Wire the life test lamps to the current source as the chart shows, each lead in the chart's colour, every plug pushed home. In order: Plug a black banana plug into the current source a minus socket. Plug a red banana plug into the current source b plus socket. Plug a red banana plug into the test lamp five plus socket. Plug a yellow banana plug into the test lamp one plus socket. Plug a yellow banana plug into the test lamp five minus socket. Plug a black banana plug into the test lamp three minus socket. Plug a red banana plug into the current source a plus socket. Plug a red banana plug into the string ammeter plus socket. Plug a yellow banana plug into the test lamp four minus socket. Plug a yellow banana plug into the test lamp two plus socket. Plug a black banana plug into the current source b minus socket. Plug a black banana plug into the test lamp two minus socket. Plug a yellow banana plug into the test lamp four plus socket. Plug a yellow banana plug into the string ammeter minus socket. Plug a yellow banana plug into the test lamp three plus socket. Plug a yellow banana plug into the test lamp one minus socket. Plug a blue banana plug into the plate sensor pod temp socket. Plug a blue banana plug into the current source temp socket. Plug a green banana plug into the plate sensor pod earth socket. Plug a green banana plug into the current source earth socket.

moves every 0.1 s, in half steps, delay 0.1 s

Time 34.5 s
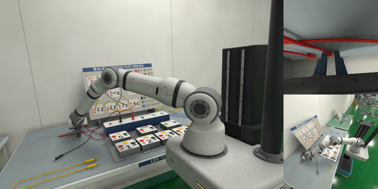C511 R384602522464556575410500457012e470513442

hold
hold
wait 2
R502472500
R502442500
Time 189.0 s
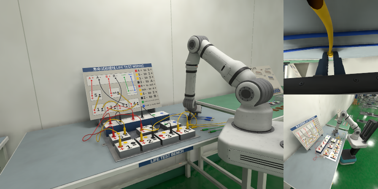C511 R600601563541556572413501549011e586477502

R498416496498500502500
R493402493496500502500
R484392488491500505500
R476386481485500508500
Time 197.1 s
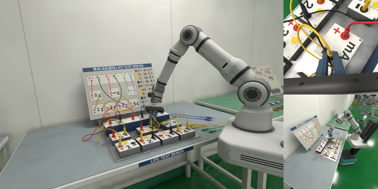C511 R510590485474581448410499544011e569468480

R500516498
R500508498
R500502500
R500500500
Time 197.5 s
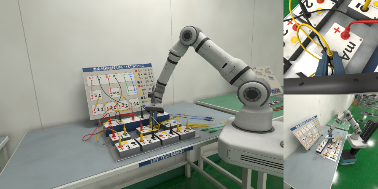C511 R510590485474581447410499544011e569469480

hold
hold
R502500500500498500512
hold
hold
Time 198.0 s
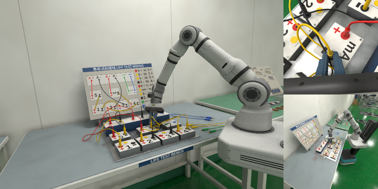C511 R510590485474581448410500544011e569469480

hold
hold
hold
R503486506
R508462517
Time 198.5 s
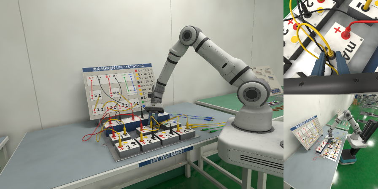C511 R510590485475581448410500543023e569468479

R514434531
R519412538
R521398544500502498500
R526388549502506498500
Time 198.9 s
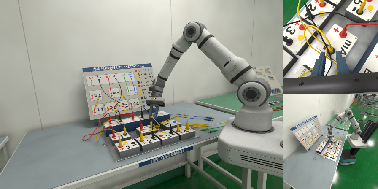C511 R513579491474581448410500543023e575463478

R528390549506516497500
R529400541509532493500
R528422529513546488500
R526446519515554486500
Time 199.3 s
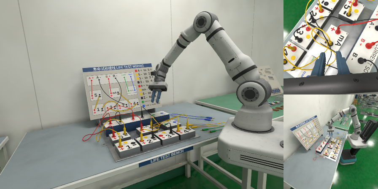C511 R518557500470584454416500554023e588453472

R525466509515556486500
R527478503512556484500
R526486499512554482500
R526490497510554483500
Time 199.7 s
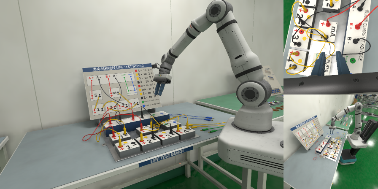C511 R524548503465591478447500585023e600444458

R527494493508556481500
R529496491506556481500
R527498491504556479500
R527500489502556480500
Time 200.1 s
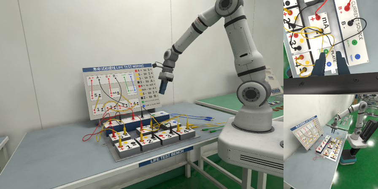C511 R529547502470595493478500598023e604442452

R527500489500556480500
R529502487498556480500
R529504487495556478500
R526506485493556479500
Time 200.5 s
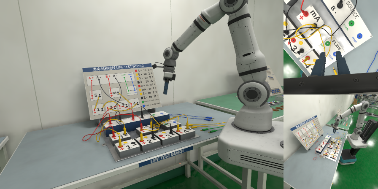C511 R534547499483598503517500599023e606441448

R522512485494554481500
R520522486492552483500
R513524490492540487500
hold
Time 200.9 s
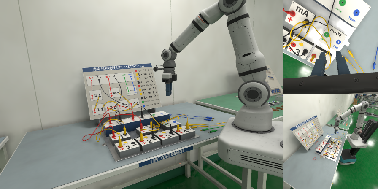C511 R539549496497600502552500585023e604441448

R502504500
hold
hold
hold
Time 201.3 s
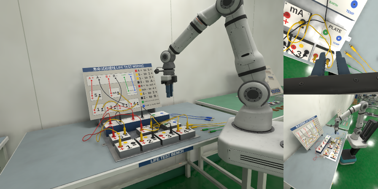C511 R540551496500600500559500580023e603442449

B494500500
B484500500
B472500500
B462500500
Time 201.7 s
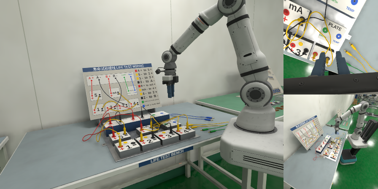C511 R545551493500600500559500580023e608442446

R502498498 B454500500
B448500500
B445500500
B445500500
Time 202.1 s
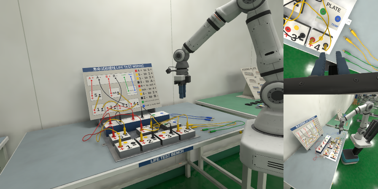C511 R559551482500600500559500581023e619442437

B449500501
B455500501
B463500501
B473500501
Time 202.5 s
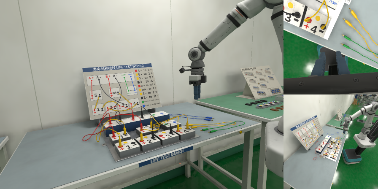C511 R575551471500600500559500581023e636442425

B486500501
hold
hold
hold
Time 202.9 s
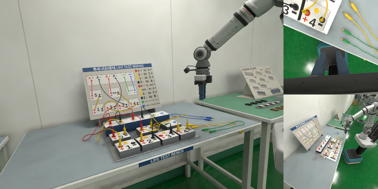C511 R579551468500600500559500581023e642442421

hold
hold
R500488504495518495500 B500500500
R503478508491536489500
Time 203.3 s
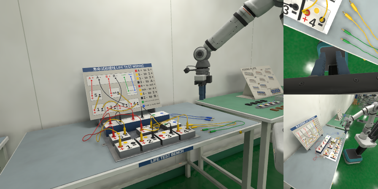C511 R579551468500600500560500580023e642442421

R504478514486548485500
R504486516484550486500
R504492518482552486500
R504494516481552488500
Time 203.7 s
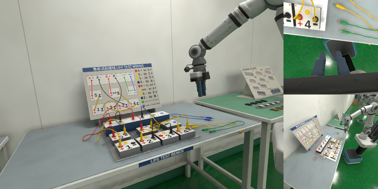C511 R580547471508599487585500552023e638444427

R500496518479552490500
R500498518479552492500
R500498520479552494500
R498498518479552496500
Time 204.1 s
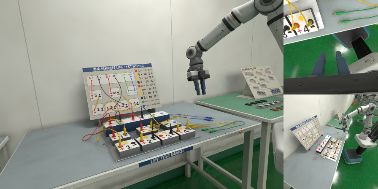C511 R580547475506595469598500518023e635447434

R496498521478552501500
R496500521478552501500
R497500523478552503500
R495500523478552505500
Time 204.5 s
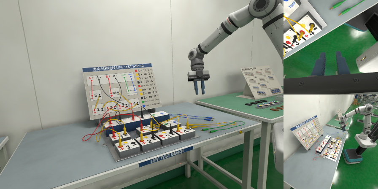C511 R580546479494590457599500485023e635449440

R493502525481552508500
R493504525481552508500
R493508525481554510500
R493508527481554512500
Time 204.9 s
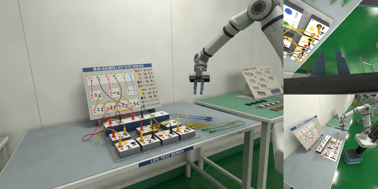C511 R578547484469581450584500446023e638450446

R493510527484552514500
R493514527486552516500
R493522527488552518500
R493528529488552518500
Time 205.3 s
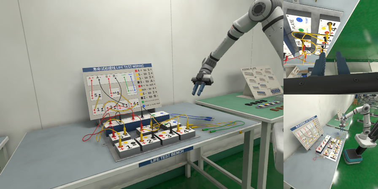C511 R577550489447572456563500422023e641450448

R493540529490552519500
R493558527492552519500
R497586523494544517500
R498608516495534513500
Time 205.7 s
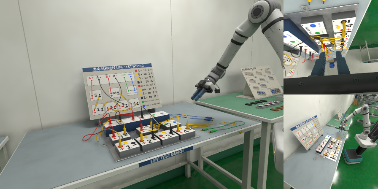C511 R575562495424560477529500404023e643454455

R499616510499520508500
R498608504
R500592500
R500572500
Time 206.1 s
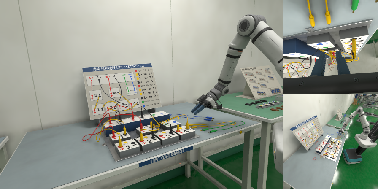C511 R575582496420557483520500402023e639463467

R500542500
hold
hold
hold
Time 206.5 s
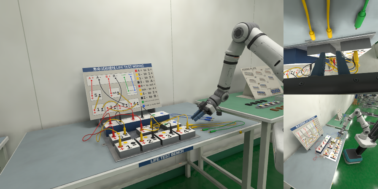C511 R575590496420557483520500402023e636470473

hold
R502516500
R506534499
R506548499
R504548500
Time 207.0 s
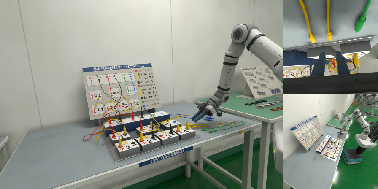C511 R575593496420557483520500402023e635472475

R502540500
R500530500
hold
R500506498
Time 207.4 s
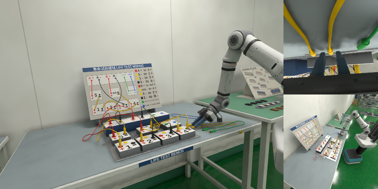C511 R576601496420557483520500402023e634478480

hold
R502500500500500500477
hold
R500498500
